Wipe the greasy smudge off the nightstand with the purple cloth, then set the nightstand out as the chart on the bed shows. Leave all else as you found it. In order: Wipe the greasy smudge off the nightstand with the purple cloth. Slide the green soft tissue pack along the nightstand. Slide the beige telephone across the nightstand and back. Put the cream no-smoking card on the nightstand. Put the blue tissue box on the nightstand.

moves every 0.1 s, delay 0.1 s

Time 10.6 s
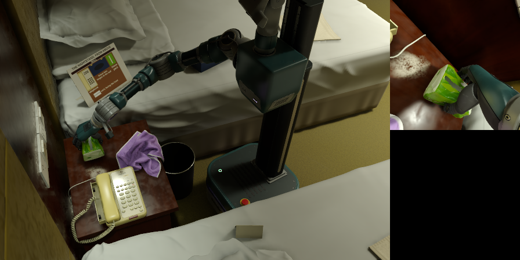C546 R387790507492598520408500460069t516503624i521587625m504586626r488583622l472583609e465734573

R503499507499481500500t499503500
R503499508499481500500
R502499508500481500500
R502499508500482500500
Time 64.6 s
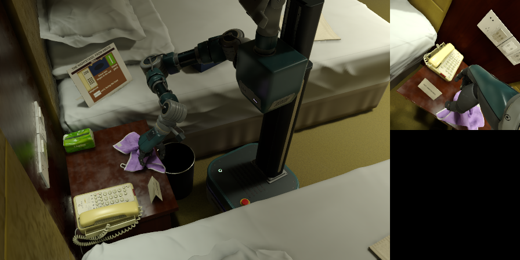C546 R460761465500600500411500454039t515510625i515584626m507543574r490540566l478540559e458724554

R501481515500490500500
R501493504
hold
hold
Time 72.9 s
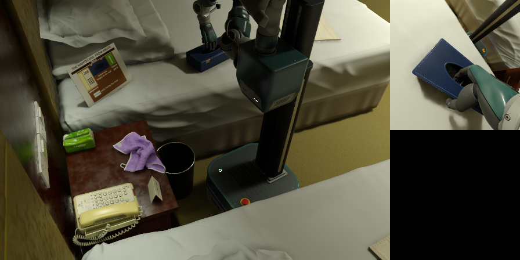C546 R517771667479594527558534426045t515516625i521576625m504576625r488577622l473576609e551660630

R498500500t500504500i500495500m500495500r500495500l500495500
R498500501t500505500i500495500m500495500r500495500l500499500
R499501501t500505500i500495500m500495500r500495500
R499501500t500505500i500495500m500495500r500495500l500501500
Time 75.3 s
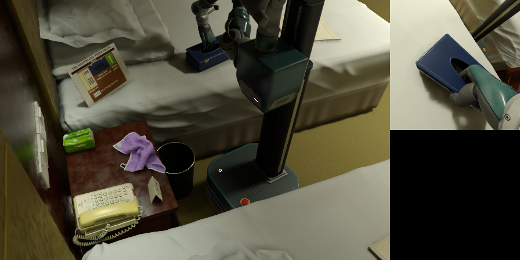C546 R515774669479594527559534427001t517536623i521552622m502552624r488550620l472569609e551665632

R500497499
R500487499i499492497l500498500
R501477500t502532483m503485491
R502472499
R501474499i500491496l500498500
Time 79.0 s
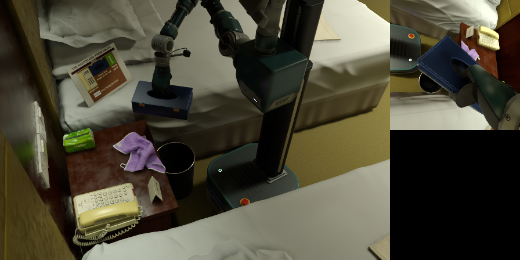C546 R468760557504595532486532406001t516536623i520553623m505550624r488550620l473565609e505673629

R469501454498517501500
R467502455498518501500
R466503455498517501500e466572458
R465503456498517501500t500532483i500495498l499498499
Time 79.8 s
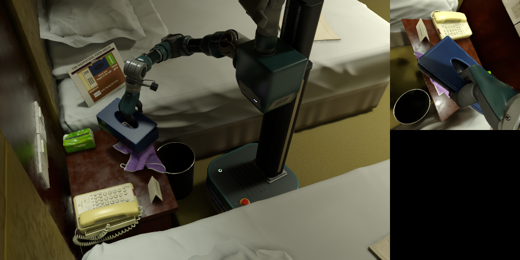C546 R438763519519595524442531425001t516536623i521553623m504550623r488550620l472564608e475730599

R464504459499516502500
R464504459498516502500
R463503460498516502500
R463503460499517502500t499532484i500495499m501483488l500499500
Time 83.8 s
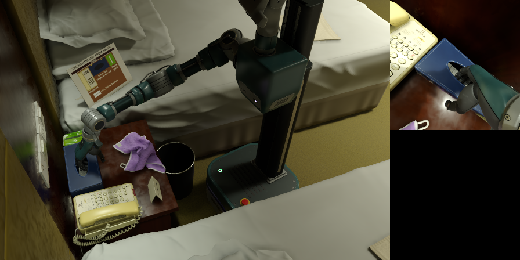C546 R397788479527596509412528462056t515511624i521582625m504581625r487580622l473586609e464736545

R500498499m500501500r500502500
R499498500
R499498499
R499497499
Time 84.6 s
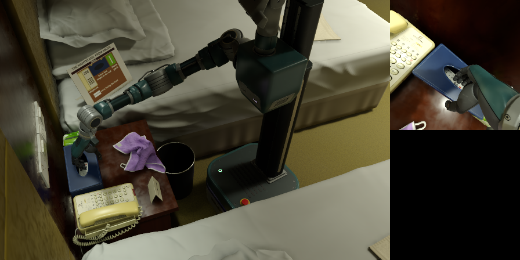C546 R394783479526596509412528462056t515511624i521582625m504582625r487583622l473585610e463733543

R498487498
R500495500
hold
hold
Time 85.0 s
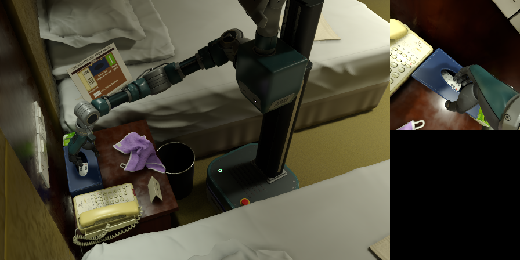C546 R393778478526596509412528462056t515511624i521582625m504582625r487583622l473585610e462730541

hold
hold
R502499500
R502499501
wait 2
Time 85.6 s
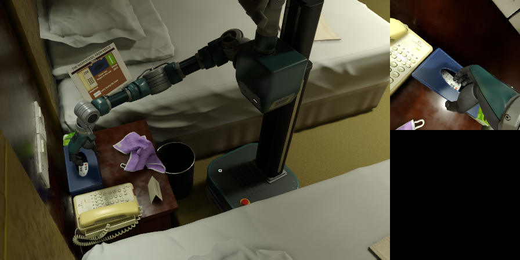C546 R393778479526596509412528462056t515511624i521582625m504582625r487583622l473585610e462730542

hold
R520496505500503502500e501509521
R536494510501506503500
R530499510
R513506504501502500500
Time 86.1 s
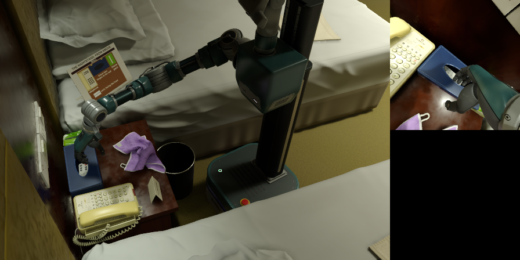C546 R401777481524597509410526466056t515511624i521582625m504582625r487583622l473585610e463734550

R504511501
R502511500500500500500
R502507500
Ri501501501
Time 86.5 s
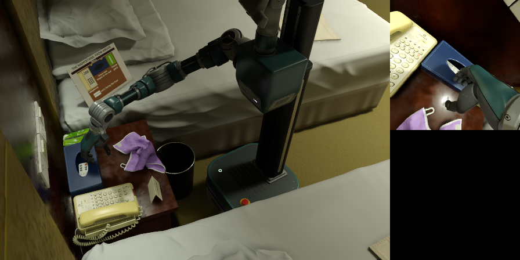C546 R404780482524597508409525467056t515511624i520581625m504582625r487583622l473585610e464737553

hold
hold
R509484503t500495500i501508500m500505500r500505500l500505499
R519465506500500500500t500489500i501515500m500511500r500511500l500507499
R530459511499500504500t500484500i500517499m500516500r500515500l500510497
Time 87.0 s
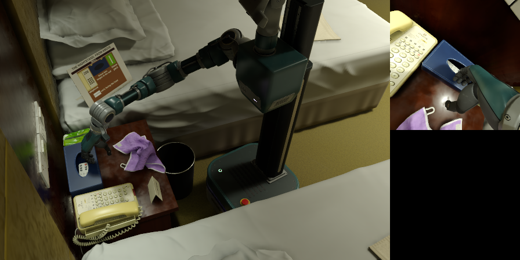C546 R405778482524597508409526467058t515510624i521583626m504583625r487584622l473586609e464737554

R541467514499500506500i500511500r500512500l500509496
R546472516498500506500l499507497
R547474516498500506500e506501531
R547475516498500506500l499504498e505498528
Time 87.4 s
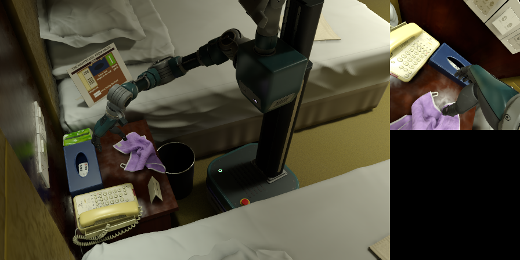C546 R421763487516599506407517467089t515495624i521600625m504599625r487599622l473596607e466738567

R544477515499500505500
R527485509
R510495503500500500500
hold
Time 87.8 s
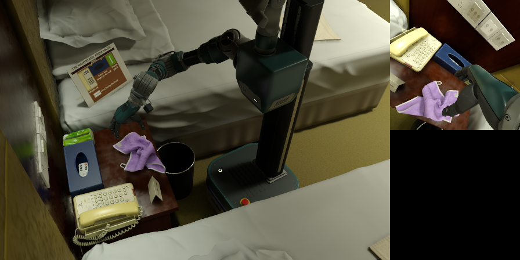C546 R437755493509600503406509467090t515494624i521599625m504599625r487599622l473597606e468737576

hold
hold
hold
hold
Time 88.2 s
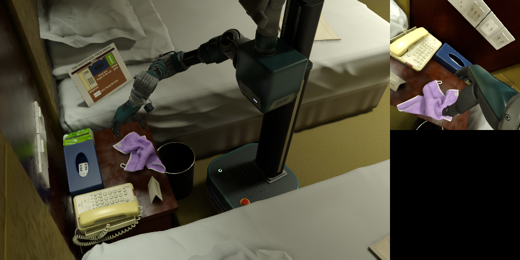C546 R437755493509600503406510467090t515494624i521599625m504599625r487599622l473597606e468737576

hold
hold
hold
hold
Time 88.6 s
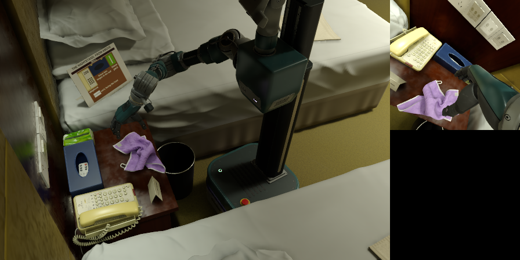C546 R437755493509600503406510467090t515494624i521599625m504599625r487599622l473597606e468737576

done
